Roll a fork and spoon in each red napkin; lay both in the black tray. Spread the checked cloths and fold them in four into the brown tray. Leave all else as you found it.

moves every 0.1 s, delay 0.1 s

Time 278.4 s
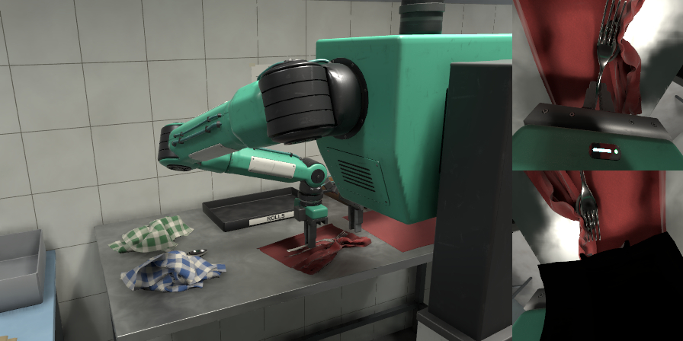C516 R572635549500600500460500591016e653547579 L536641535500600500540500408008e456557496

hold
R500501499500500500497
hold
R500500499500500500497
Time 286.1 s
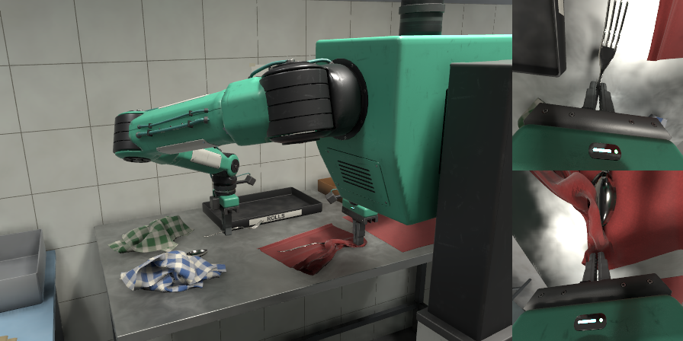C516 R573644547500600500460500592004e652553578 L473640556500600499540499408007e437547479

L498510499
L499503500
hold
hold
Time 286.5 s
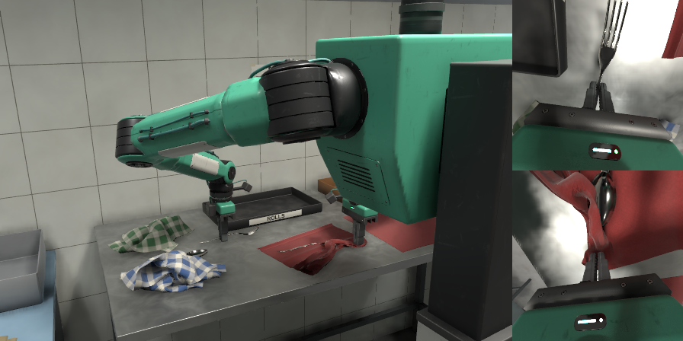C516 R573644547500600500460500591004e652553578 L471644556499600500540500408007e438549479

hold
hold
L501500499
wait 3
L500500499500500499515
hold
hold
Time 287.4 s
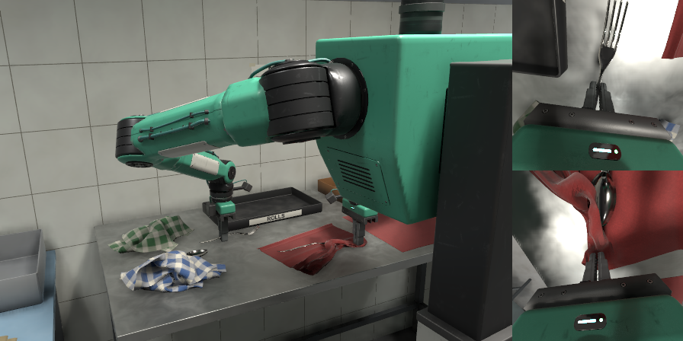C516 R573644547500600500460500591004e652553578 L471644556500600500540500408011e438549479

hold
hold
hold
L501497500
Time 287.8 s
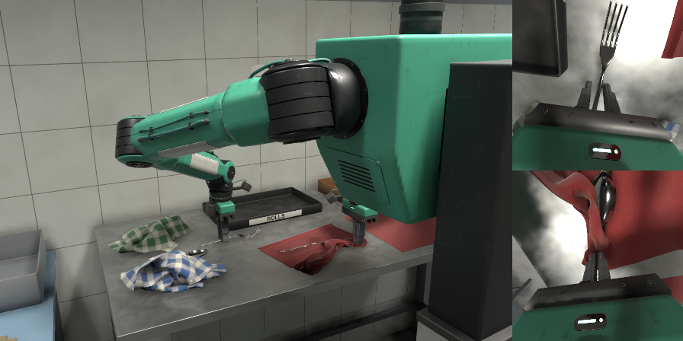C516 R573644547500600500460500591004e652553578 L471644556500600500540500408022e438550479

L501492499
L500485499
L500478499
L500479500
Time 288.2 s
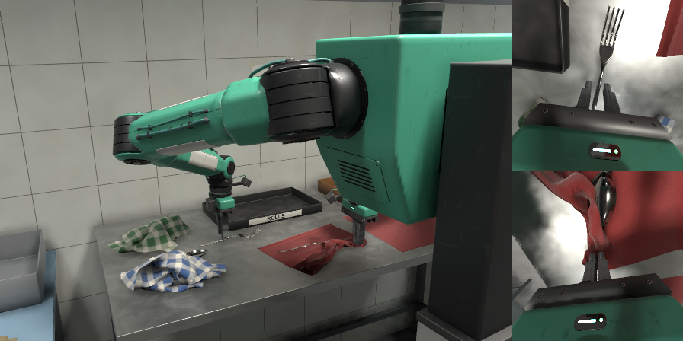C516 R573644547500600500460500591004e652553578 L471639556500600500540500408022e437548478

L501489499
hold
hold
hold
L508500498
